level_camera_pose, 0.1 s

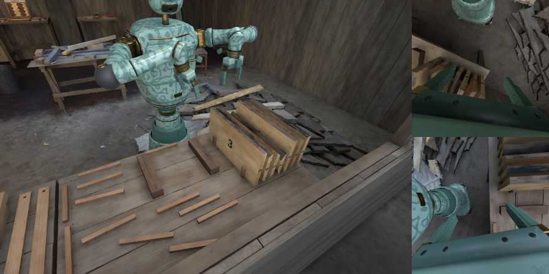R -62 415 894, 24 95 18, 64 -1 -77, 110. L 151 409 1048, 0 100 0, 74 0 67, 110. Base. Camera 671, 2 61 79, 100 -3 0
R484604474524595518564499423110 L538602512500600500574500567110 B500500500

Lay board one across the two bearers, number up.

R485604474524595518564499423110 B501497498
